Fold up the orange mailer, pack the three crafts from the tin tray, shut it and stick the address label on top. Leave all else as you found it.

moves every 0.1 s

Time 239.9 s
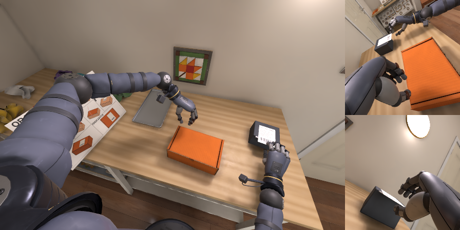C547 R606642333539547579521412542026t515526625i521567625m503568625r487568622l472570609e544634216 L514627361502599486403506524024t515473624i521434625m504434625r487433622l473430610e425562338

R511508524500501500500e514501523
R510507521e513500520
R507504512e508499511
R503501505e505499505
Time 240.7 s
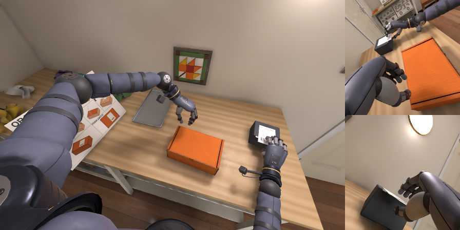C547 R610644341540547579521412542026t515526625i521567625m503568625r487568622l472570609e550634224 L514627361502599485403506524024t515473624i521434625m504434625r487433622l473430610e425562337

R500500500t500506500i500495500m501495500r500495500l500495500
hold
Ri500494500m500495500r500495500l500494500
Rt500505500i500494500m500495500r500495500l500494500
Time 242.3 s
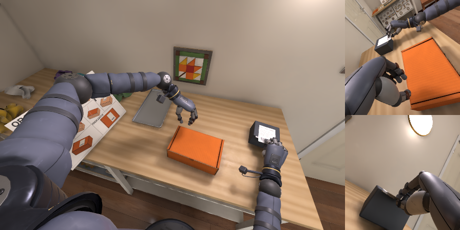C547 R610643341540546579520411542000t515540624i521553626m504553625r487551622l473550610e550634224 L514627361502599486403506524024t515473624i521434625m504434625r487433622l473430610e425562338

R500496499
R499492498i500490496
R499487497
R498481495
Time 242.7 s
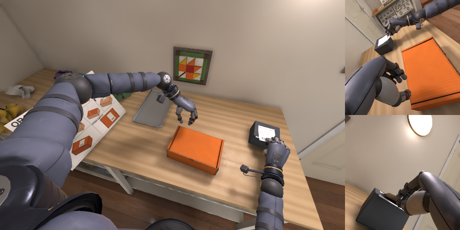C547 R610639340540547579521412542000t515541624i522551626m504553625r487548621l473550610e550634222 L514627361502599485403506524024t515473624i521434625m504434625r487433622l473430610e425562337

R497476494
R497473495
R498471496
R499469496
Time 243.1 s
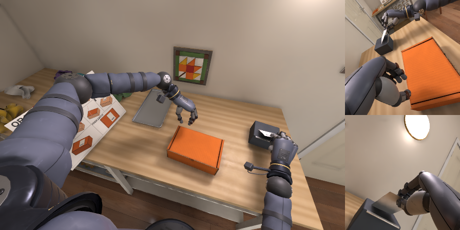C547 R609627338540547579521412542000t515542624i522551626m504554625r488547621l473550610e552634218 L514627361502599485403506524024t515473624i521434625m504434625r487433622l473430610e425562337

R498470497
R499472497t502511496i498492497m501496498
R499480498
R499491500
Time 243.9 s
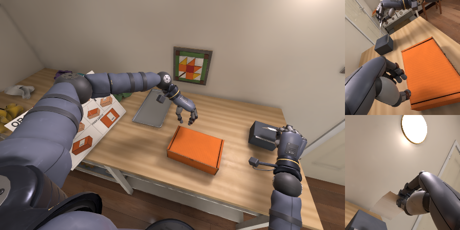C547 R608616337540547579521412542000t515542624i521552626m505553625r488547621l473550610e556634217 L514627361502599486403506524024t515473624i521434625m504434625r487433622l473430610e425562337

Re504500498
R501500500
Re510499496
Re512498495
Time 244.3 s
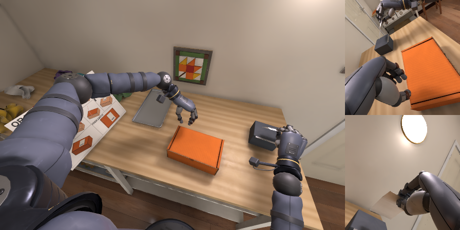C547 R609616337540547579521412542000t515542624i521552626m505553625r488547621l473550610e559634216 L514627361502599485403506524024t515473624i521434625m504434625r487433622l473430610e425562337

Re512498495
Re513498495
Re516498494
Re518497494
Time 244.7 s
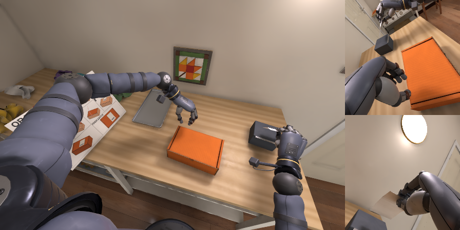C547 R609617337540547579521412542000t515542624i521552626m505553625r488547621l473550610e564633214 L514627361502599485403506524024t515473624i521434625m504434625r487433622l473430610e425562337

Re521496493
Re526494493
Re530491493
Re534488493
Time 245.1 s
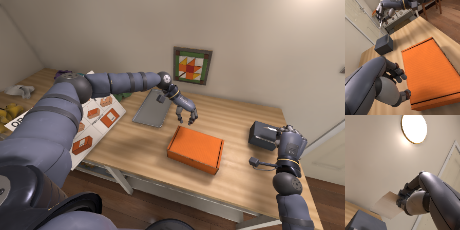C547 R609617337540547579521412542000t515542624i521552626m505553625r488547621l473550610e575630211 L514627361502599486403506524024t515473624i521434625m504434625r487433622l473430610e425562337

Re537485495
Re538483496
R500500500e539480499
Re538478501
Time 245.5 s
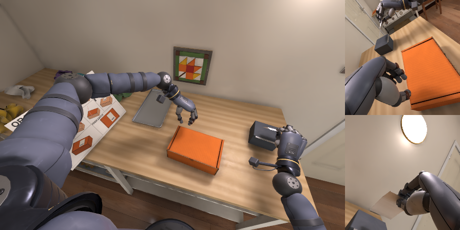C547 R609617337540547579521412542000t515542624i521552626m505553625r488547621l473550610e592623209 L514627361502599486403506524024t515473624i521434625m504434625r487433622l473430610e425562337

Re536476504
Re534475506
Re532474508
Re529474510
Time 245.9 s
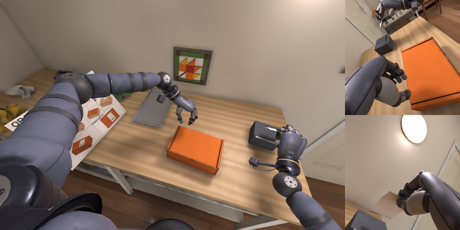C547 R609617337540547579521412542000t515542624i521552626m505553625r488547621l473550610e607612211 L514627361502599486403506524024t515473624i521434625m504434625r487433622l473430610e425562337

R492499499e519481509
R474496498500499500500e504496507
R458494498500498500500e492509507
R450493498500497500500e486515508
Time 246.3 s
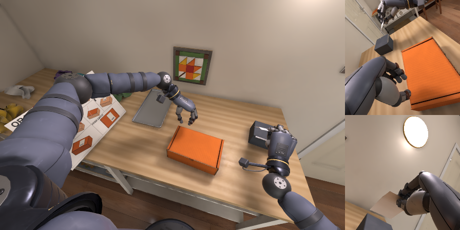C547 R596615337539547580520412542000t515542624i521552626m505553625r488547621l473550610e609609215 L514627361502599486403506524024t515473624i521434625m504434625r487433622l473430610e425562338

R448492497500497500500e482517509
R447493497500497500500e479518511
R447494497500497500500e476519513
R448496498e473519514
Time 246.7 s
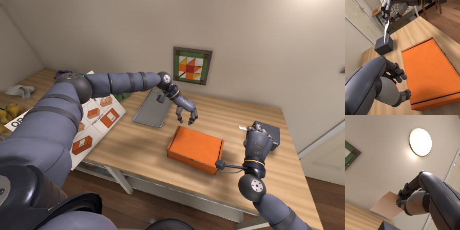C547 R572612336535547581518412543000t515542624i521552626m505553625r488547621l473550610e600617220 L514627361502599486403506524024t515473624i521434625m504434625r487433622l473430610e425562338

R449498498500499500500e470518515
R450500498e468518514
R450502499e465518514
R449503499e463516514
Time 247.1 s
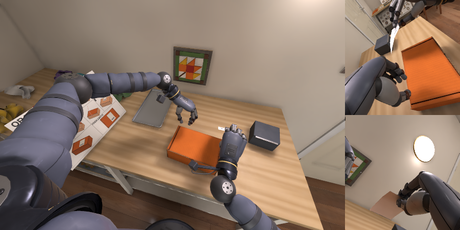C547 R550612335535547581518412543000t515542624i521552626m505553625r488547621l473550610e586625227 L514627361502599486403506524024t515473624i521434625m504434625r487433622l473430610e425562337

R450505499e463513513
R454507499t503510496i500491496m500495497e467509512
R463508499e476505512
R474510499e484503508
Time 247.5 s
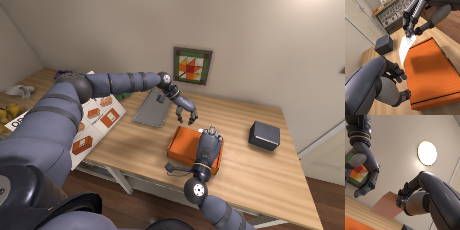C547 R532615335535547581518412543000t516541624i522551625m505553624r488547621l473550610e572630232 L514627361502599486403506524024t515473624i521434625m504434625r487433622l473430610e425562337

R485516499e490502502
R493526499e496502497
R498530497 L506502495500501501500
R498525493 L517505485500504502500
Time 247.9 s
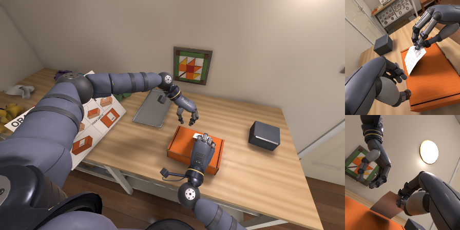C547 R529626334535547581518412543000t516541624i522551625m505553624r488547621l473550610e569630232 L516627359501599485403505525024t515473624i521434625m504434625r487433622l472430610e426562338

R497519490 L528507477501507502500
R497516490 L534509472501508502500e529499506
R497515491 L534509472501507502500e530499505
R497514493 L529507475501506502500
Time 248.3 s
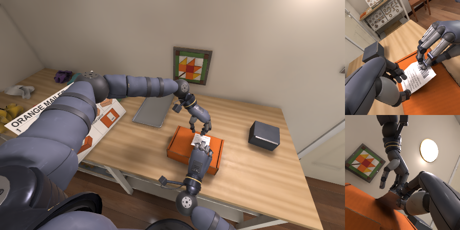C547 R527632330535547581518412543000t516541624i522551625m505553624r488547621l473550610e568631228 L528631349497599487406502535024t515473624i521434625m504434625r487433622l473430610e437562340

R498512496 L520513481500505502500
R499506498 L508526489
L501530494
L499522498
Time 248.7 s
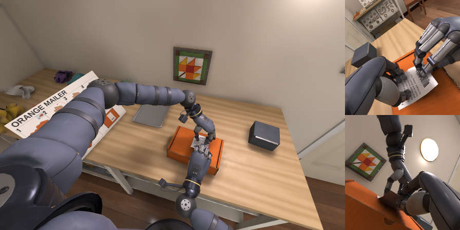C547 R526636329535547581518412543000t516541624i522551625m505553624r488547621l473550610e568631227 L533640343494599487408500539023t515473624i521435625m504434625r487434622l473430610e443568339

L499513500
L497515500i500497501r500498500
Ri498492497m500497498 L497516500m500497502
Li500496501r500497501
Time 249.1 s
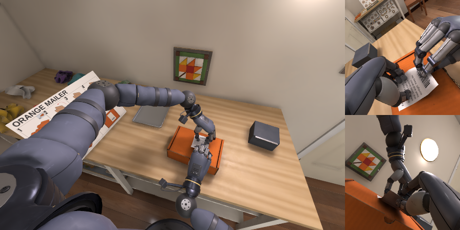C547 R527636330535547581518412543000t516540624i521551625m504553624r488547621l473550610e568631228 L534641344496599487408501539022t515473624i521436624m504436624r488434621l473430610e444569340

Li500495501m499496502r500497501
Li500495502m499495503
Li500494502r500497501
Rt501507498i500496498m500498499 Lt499499500m499494503
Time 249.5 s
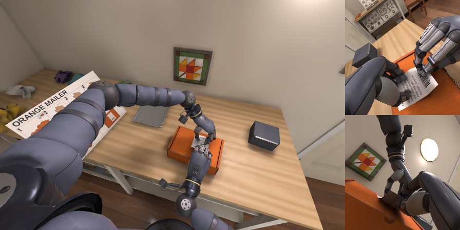C547 R527636330535547581518412543000t516540624i521551625m504553624r488547621l473550610e568631228 L534641344496599487408501539022t515473624i521436625m504436624r488434621l473430610e444569340

Rt500501500i500499500m500499500 Li500493502r499496501
Rt500499500i500502500m500502500r500502500l500502500 Lt499499501
Rt500498499i500503500m500503500r500503500l500503500 Li500493502m499493504
Rt500498499i500505500m500505500r500505500l500504500 Li500492502r500497502
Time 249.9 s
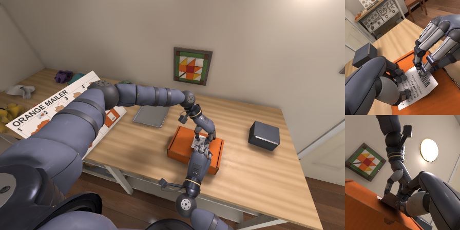C547 R527636330535547581518412543004t515535624i521553625m504555624r488549621l473552610e569631229 L534641344496599488408501539021t515472625i521435625m504435624r487432621l473430610e444569340

Rt500495499i500511500m500508500r500511500l500511500
Rt500489499i500515500m500512501r500515501l500516500 Lt499501500m499493504
Rt500488499i500512500l500511500
Rt500490499m500506501r500510501l500507500 Lm499492504
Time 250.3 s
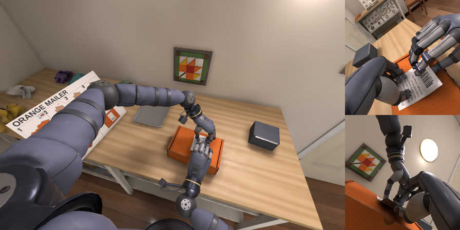C547 R527636330535546581518411543027t515524624i521567625m504566625r488563621l473566610e569631229 L534641344497599488408501539023t515472625i521432626m504435624r487433622l473430610e444569340

Rl500505499 Lt499501500i501496500m499491504
Rm500501500
Rt501500500l500503500 Lm499490504
R500501500t501498500i500503500m500504500r500504500l500504500 Li500499500r500497501
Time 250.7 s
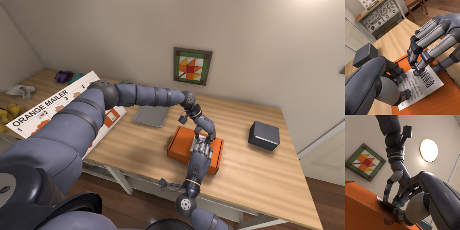C547 R527635330535546582518411543035t515519624i521569625m504568625r488569622l473571609e569631229 L534641344497599488408502538025t515472625i522430626m504436624r487433622l473430610e443569340

R498500496 Li500501500
R496499491t500500501 Lm499489505
R493498483 Lt498501500i499502500
R488496472497499502500t499498500i500503500m500503500r500503500l500503500 Li499503499m499488505
